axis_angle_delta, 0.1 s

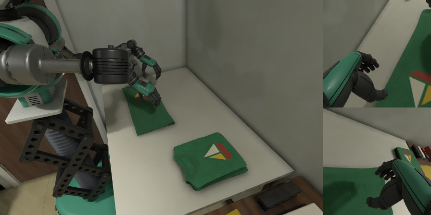R 438 -56 883, 2 4 -100, 83 -56 -1, 61, tips 15 9 124, 21 84 125, 4 85 125, -13 85 121, -28 87 110. L 514 193 884, -3 -3 -100, -82 57 0, 60, tips 15 -9 124, 21 -84 125, 4 -85 125, -13 -85 121, -27 -87 109. Base. Camera 305 -790 1419, 20 76 -62, 95 -31 -8

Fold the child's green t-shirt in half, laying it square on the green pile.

right position: -1.5 1.7 -0.1; rotation: 0.12 -0.05 -0.99 7.6; gripper: 6.1; thumb: 0.0 0.0 0.0; index: 0.0 0.1 0.0; middle: 0.1 -0.1 0.0; little: 0.0 0.0 0.0
left position: 0.0 -1.8 -0.1; rotation: -0.12 0.05 -0.99 8.8; gripper: 6.0; thumb: 0.0 0.0 0.0; index: 0.0 -0.1 0.0; middle: 0.0 0.0 0.0; ring: 0.0 0.0 0.0; little: 0.0 0.0 0.0
base: 0.0 0.0 0.0
